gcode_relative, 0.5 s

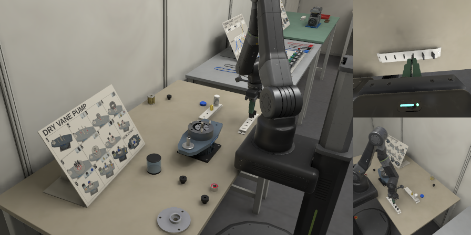R 239 -293 70, 0 0 -100, -1 -100 0, 3. Base. Camera -133 1116 799, 43 -76 -48, -87 -50 1

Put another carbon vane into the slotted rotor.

G91 G1 X30.8 Y106.1 Z66.1 A0.1 B-0.2 C-26.3 S0.0
